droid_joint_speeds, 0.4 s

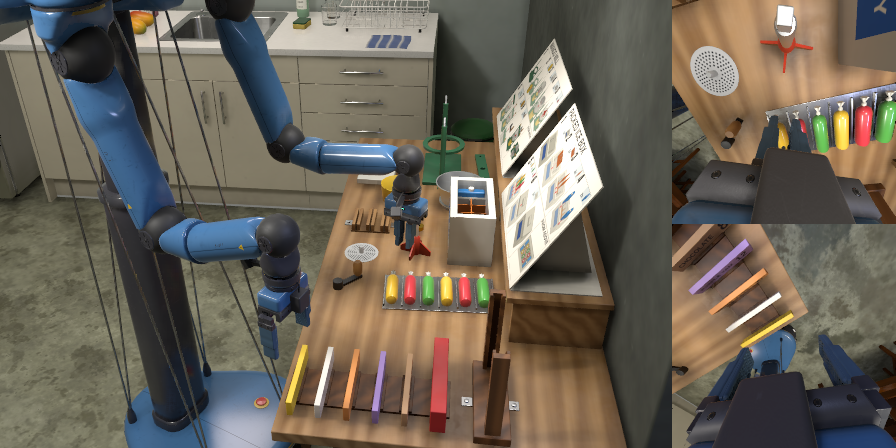R joints 4 16 98 0 -114 -4, 519 -248 195, 0 0 -100, 0 -100 0, 94. L joints 7 13 85 0 -99 83, 509 270 103, -2 0 -100, 100 0 -2, 18. Torso joints 841. Base. Camera 1141 -1042 1063, -45 72 -53, 86 52 -3

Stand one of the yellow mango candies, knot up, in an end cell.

[0.00, 0.00, 0.00, 0.00, 0.00, 0.00, 0.00, -0.12, -0.14, -0.04, 0.00, 0.23, 1.08, 0.81, 0.000, 0.000, 0.000, 0.000]
